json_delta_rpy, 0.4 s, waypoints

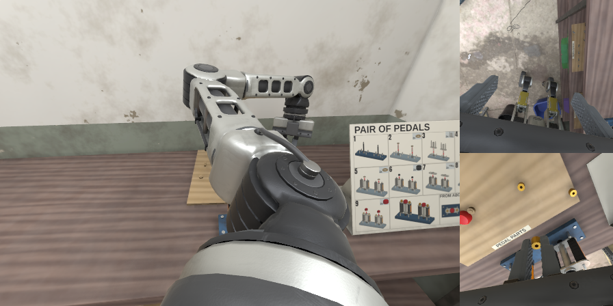R 23 -605 142, 1 27 -96, -100 6 0, 14. L 452 109 357, 0 0 -100, 0 -100 0, 110. Base. Head -74 32. Camera 64 -87 458, 23 -82 -52, -96 -27 0

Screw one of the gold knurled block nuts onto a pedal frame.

{"right": {"position": {"x": -28.6, "y": 47.0, "z": 15.5}, "rotation": {"roll": 0.2, "pitch": 0.0, "yaw": 29.5}, "grip": 0.08}, "left": {"position": {"x": -0.1, "y": -0.3, "z": 0.0}}, "head": {"pan": 0.1, "tilt": 0.0}}
